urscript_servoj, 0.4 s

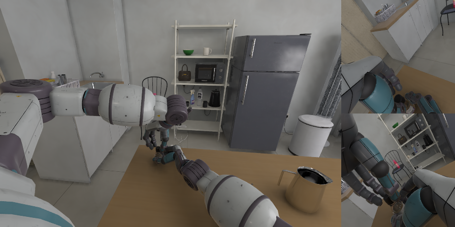R joints 95 -13 -92 71 -134 15 -84, 552 611 32, -46 80 -39, 87 50 0, 21, tips 21 37 152, 29 76 154, 6 80 154. L joints -27 97 50 115 -117 108 -47, 554 613 87, 1 1 -100, 26 -97 -1, 30, tips 21 -32 153, 30 -83 155, 6 -82 154. Torso joints 395. Camera 206 73 531, 57 72 -40, 79 -62 0
servoj([1.6600, -0.2334, -1.6135, 1.2364, -2.3314, 0.2547, -1.4686]) # right
rq_move(210) # right
set_thumb([0.021, 0.037, 0.152]) # right
set_index([0.029, 0.076, 0.154]) # right
set_middle([0.006, 0.080, 0.154]) # right
servoj([-0.4760, 1.6947, 0.8779, 1.9985, -2.0379, 1.8775, -0.8141]) # left
rq_move(191) # left
set_thumb([0.021, -0.032, 0.153]) # left
set_index([0.030, -0.083, 0.155]) # left
set_middle([0.006, -0.082, 0.154]) # left
set_torso([0.395])

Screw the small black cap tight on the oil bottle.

servoj([1.6583, -0.2341, -1.6153, 1.2334, -2.3311, 0.2526, -1.4696]) # right
rq_move(241) # right
set_thumb([0.022, 0.065, 0.141]) # right
set_index([0.029, 0.060, 0.148]) # right
set_middle([0.006, 0.068, 0.149]) # right
servoj([-0.4771, 1.7023, 0.8762, 1.9931, -2.0258, 1.8763, -0.8172]) # left
rq_move(201) # left
set_thumb([0.022, -0.032, 0.153]) # left
set_index([0.030, -0.078, 0.155]) # left
set_middle([0.006, -0.078, 0.154]) # left
